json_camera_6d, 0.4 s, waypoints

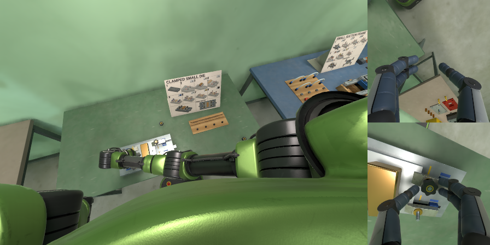R -325 249 837, -11 52 85, -75 52 -41, 38, tips 0 -28 146, 12 27 147, -12 27 147. L -706 429 464, 0 43 90, -38 84 -40, 40, tips 0 29 145, 12 -28 146, -12 -29 147. Base. Camera 957, 0 -43 -90
{"right": {"position": [-0.325, 0.249, 0.837], "rotation": [0.653, 0.681, -0.332, -0.750, 0.520, -0.409], "gripper": 0.038, "thumb": [0.000, -0.028, 0.146], "index": [0.012, 0.027, 0.147], "middle": [-0.012, 0.027, 0.147]}, "left": {"position": [-0.706, 0.429, 0.464], "rotation": [0.927, 0.339, -0.162, -0.376, 0.836, -0.401], "gripper": 0.040, "thumb": [0.000, 0.029, 0.145], "index": [0.012, -0.028, 0.146], "middle": [-0.012, -0.029, 0.147]}, "base": [0.000, 0.000, 0.000]}

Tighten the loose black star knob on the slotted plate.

{"right": {"position": [-0.327, 0.251, 0.836], "rotation": [0.982, -0.171, 0.084, 0.189, 0.814, -0.549], "gripper": 0.038, "thumb": [0.000, -0.028, 0.145], "index": [0.012, 0.028, 0.147], "middle": [-0.012, 0.027, 0.147]}, "left": {"position": [-0.706, 0.429, 0.463], "rotation": [0.927, 0.340, -0.161, -0.376, 0.836, -0.400], "gripper": 0.041, "thumb": [0.000, 0.030, 0.145], "index": [0.012, -0.028, 0.146], "middle": [-0.012, -0.029, 0.146]}, "base": [0.000, 0.000, 0.000]}
